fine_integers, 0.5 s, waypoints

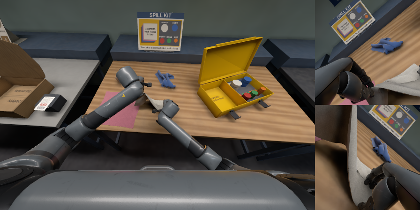R 524 -58 17, 3 0 -100, 100 -6 3, 43, tips 17 17 124, 26 76 125, 6 76 125, -13 40 66. L 564 102 178, 0 0 -100, -100 5 0, 0, tips 17 -37 124, 24 -52 125, 6 -51 125, -14 -43 56. Base. Head 0 55. Camera 122 0 660, 57 0 -82, 0 -100 0
52436,-5818,1719,22688,21418,256,4289,1678,1677,12359,2617,7584,12462,560,7648,12475,-1310,4012,6639,56377,10196,17846,21657,-22736,-68,0,1659,-3715,12441,2392,-5216,12501,560,-5139,12546,-1359,-4318,5636,0,0,0,14,9614

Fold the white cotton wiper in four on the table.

52386,-5853,1493,22708,21420,218,2593,1659,2459,12372,2569,6575,12463,560,6656,12456,-1308,4012,6628,56432,10207,17839,21657,-22733,-74,0,1900,-5664,11754,2287,-4266,12114,560,-4306,12001,-1340,-4328,5639,15,0,2,15,9608
